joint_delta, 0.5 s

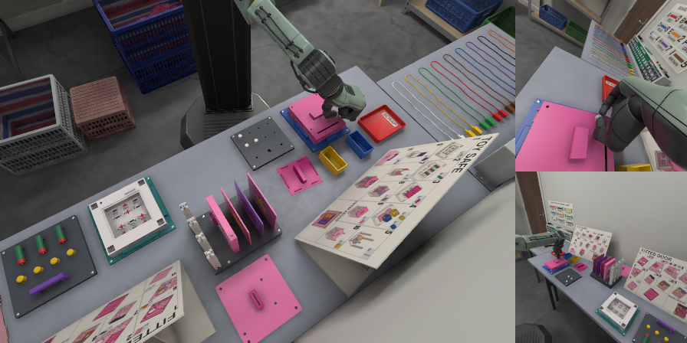R joints -31 15 69 35 -71 -74, 454 359 47, 0 -1 -100, -12 99 -1, 0, tips 22 43 129, 25 67 131, 8 54 79, -13 51 70. Torso joints 819. Base. Camera 988 53 770, -45 5 -89, 9 100 1

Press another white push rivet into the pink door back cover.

R499505477503515490500t501505498i501495498m500500498r500500499 B500500500
